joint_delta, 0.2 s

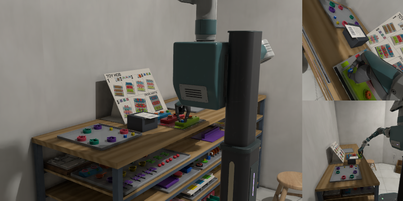R joints 66 101 -97 112 104 -26 -33, 374 -399 43, -1 0 -100, 87 49 -1, 4, tips 15 32 125, 16 59 126, 7 44 67, -10 42 58, -22 40 53. Torso joints 687. Base. Camera -500 1061 484, 58 -79 -20, -80 -59 0

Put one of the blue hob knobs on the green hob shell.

R500500500500500500500501t500499500i500501500m500500500r500499501l500500500 B500500500
